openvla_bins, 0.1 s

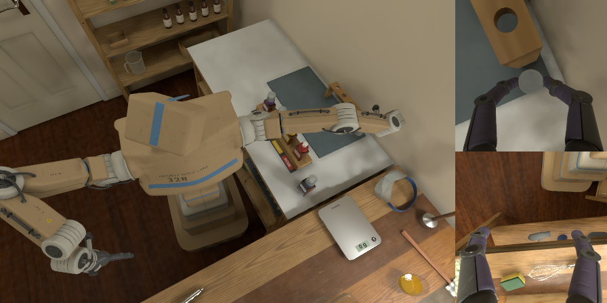R -409 384 886, 1 43 90, 95 -28 12, 126, tips 0 -74 146, 0 74 147. L 647 -108 1240, 0 6 100, 100 -6 1, 33, tips 0 25 146, 0 -25 147. Base. Camera 1145, -1 -43 -90

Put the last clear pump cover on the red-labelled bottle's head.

128 128 128 128 128 128 255 128 128 128 128 128 128 116 129 111 126 124 117 36 128 127 128 128 128 128 128 128 128
